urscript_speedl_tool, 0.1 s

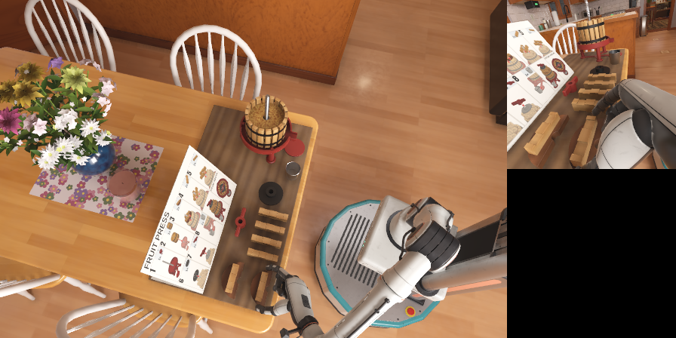R 37 1267 116, -68 70 20, 27 -2 96, 75, tips 21 1 177, 21 132 178, 9 62 106, -14 57 94, -30 55 84. Base. Camera 2086, 0 92 40, 100 0 0

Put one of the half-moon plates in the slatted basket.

speedl(in_tool([0.000, 0.000, 0.000, 0.00, 0.00, 0.00]), a=5)
rq_move(144)
set_thumb([0.000, 0.035, 0.000])
set_index([0.000, -0.040, 0.000])
set_middle([0.000, 0.000, 0.000])
set_ring([0.000, 0.000, 0.000])
set_little([0.000, 0.000, 0.000])
set_base([0.000, 0.000, 0.00])
